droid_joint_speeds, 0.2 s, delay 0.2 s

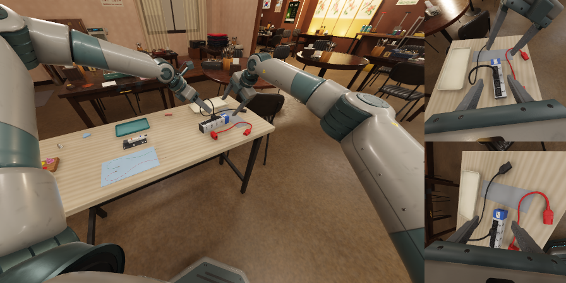R joints 94 1 -83 52 -89 68 -92, 812 128 121, 28 41 -87, -54 -68 -50, 95. L joints -51 136 40 101 113 -26 3, 735 239 136, 51 -41 -76, -62 -78 0, 70. Torso joints 555. Camera 135 25 486, 71 21 -68, 28 -96 0

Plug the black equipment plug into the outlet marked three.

[0.00, 0.01, 0.00, 0.02, 0.00, 0.00, 0.02, 0.26, 0.00, 0.00, 0.01, 0.01, -0.02, 0.00, 0.02, 0.46, 0.001]
